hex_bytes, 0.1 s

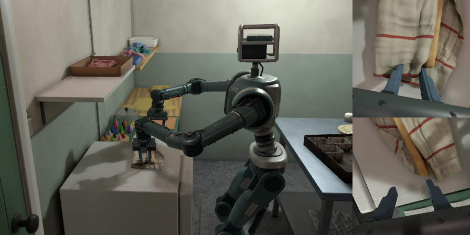R -105 686 1783, -2 98 -17, -99 0 12, 56. L -151 740 1542, 1 98 21, 100 -1 -2, 31. Base. Camera 773, 0 32 95, 100 0 0

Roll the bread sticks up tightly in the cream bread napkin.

8008008008008008007E3800800800800800800BE0800800800
